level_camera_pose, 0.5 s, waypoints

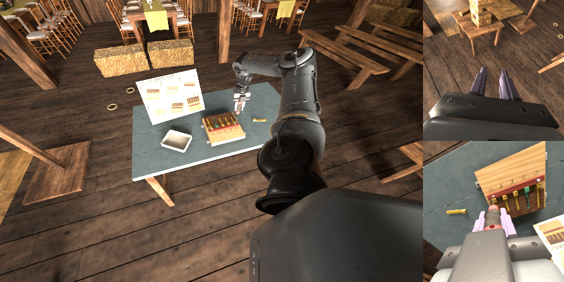R 168 621 723, 0 100 0, -99 0 -12, 32. L -300 648 -757, -71 62 34, 44 0 90, 30. Head -80 53. Camera 819, 0 80 60, 100 0 0
R542655431500600500401500488032 L425662061429562534544500590030 E500500

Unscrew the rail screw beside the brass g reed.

R543656431500600500455500411000
